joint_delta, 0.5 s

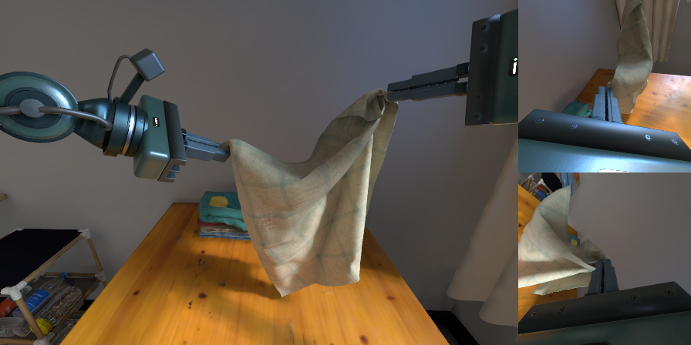R joints 98 71 -51 115 -75 53 -72, 451 -201 1239, 69 69 -21, 25 5 97, 2. L joints 158 46 -136 120 -43 13 -41, 459 63 1146, 55 -74 -38, -79 -31 -53, 2. Torso joints 282. Base. Head 0 22. Camera 122 0 1247, 93 0 -38, 0 -100 0

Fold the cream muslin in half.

R445561450527611390554501 L550492542452405631587501 T497 B500500500
